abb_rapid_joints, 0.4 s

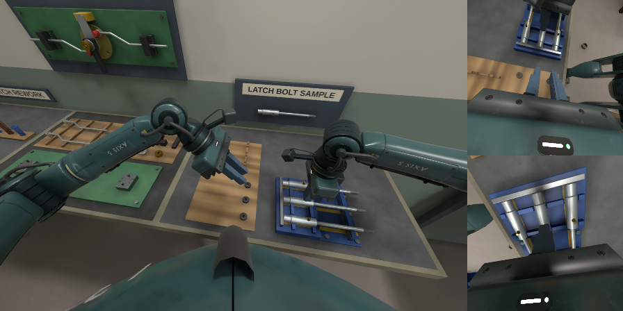R joints 69 56 -80 123 -105 90 -14, 368 -207 64, 1 0 -100, 99 -17 1, 0. L joints 57 32 -59 113 -91 74 -29, 376 -19 150, -11 -67 -73, -99 17 0, 20. Torso joints 364. Base. Camera 107 1 494, 70 0 -72, 0 -100 0
T_ROB_R: MoveAbsJ [68.6,55.7,-79.5,123.3,-104.6,90.2,-13.9], vmax, fine, tool0;
T_ROB_R: g_MoveTo 0.0;
T_ROB_L: MoveAbsJ [57.3,31.8,-58.6,113.0,-90.8,73.6,-29.1], vmax, fine, tool0;
T_ROB_L: g_MoveTo 19.6;
Set_torso [364.3];
Set_base [0.0,0.0,0.0];

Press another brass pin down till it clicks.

T_ROB_R: MoveAbsJ [68.4,55.6,-79.7,123.0,-104.5,90.0,-14.0], vmax, fine, tool0;
T_ROB_L: MoveAbsJ [57.6,31.7,-58.5,112.9,-90.6,73.8,-29.0], vmax, fine, tool0;
Set_torso [362.9];
